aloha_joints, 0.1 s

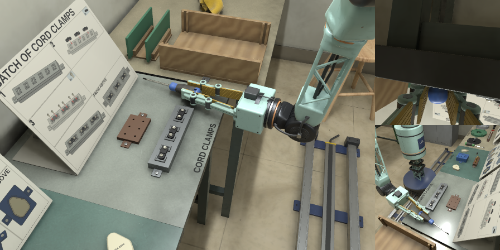R joints 70 74 97 119 82 8, 622 -764 35, 98 -17 -6, 17 99 0, 32. Torso joints 145. Camera 394 28 726, 21 -67 -71, -96 -29 0
[1.219, 1.287, 1.700, 2.080, 1.437, 0.133, 0.18, 0.145]

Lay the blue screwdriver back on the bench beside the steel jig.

[1.218, 1.303, 1.691, 2.086, 1.442, 0.127, 0.00, 0.145]
